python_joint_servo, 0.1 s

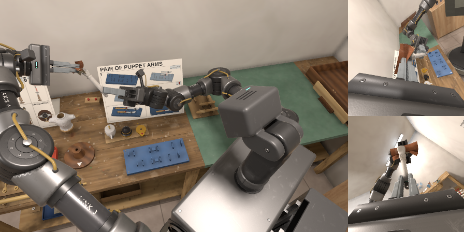R joints 67 29 -84 109 32 -2 -74, 570 26 454, 38 78 50, 82 -4 -57, 14. L joints 115 13 -112 38 -35 94 14, 636 73 537, -33 -85 -42, -47 53 -70, 2. Torso joints 744. Base. Camera 48 292 1047, 38 -47 -80, -73 -68 5
right.servo_j([1.167, 0.513, -1.467, 1.898, 0.556, -0.030, -1.288])
right.gripper.move(0.014)
left.servo_j([2.009, 0.226, -1.950, 0.659, -0.613, 1.636, 0.244])
left.gripper.move(0.002)
torso.move(0.744)
base.move(0.000, 0.000, 0.000)

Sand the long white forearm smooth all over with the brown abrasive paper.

right.servo_j([1.168, 0.512, -1.467, 1.904, 0.556, -0.035, -1.292])
right.gripper.move(0.000)
left.servo_j([2.016, 0.239, -1.939, 0.687, -0.627, 1.619, 0.238])
left.gripper.move(0.005)
